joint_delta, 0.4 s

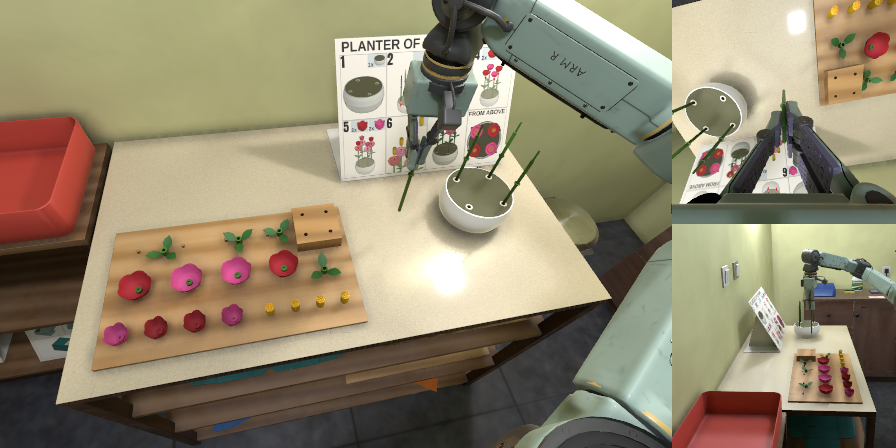R joints 41 108 -73 99 -68 102 -125, 689 100 224, 0 1 -100, -14 99 1, 5. Torso joints 617. Base. Camera 229 197 629, 59 3 -81, 13 -99 6

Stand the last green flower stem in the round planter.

R582478515446465539323495
